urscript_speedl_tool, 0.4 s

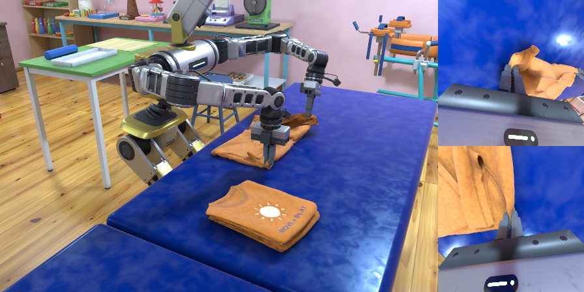R 152 596 1136, 0 100 0, 88 0 -47, 5. L 336 555 1447, -16 94 -30, -42 -35 -84, 4. Base. Camera 615, -1 43 90, 100 1 0

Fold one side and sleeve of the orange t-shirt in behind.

speedl(in_tool([-0.001, 0.002, -0.008, 0.00, 0.02, 0.00]), a=5) # right
rq_move(242) # right
speedl(in_tool([0.000, 0.002, -0.006, 0.00, 0.00, 0.00]), a=5) # left
rq_move(243) # left
set_base([0.000, 0.000, 0.000])
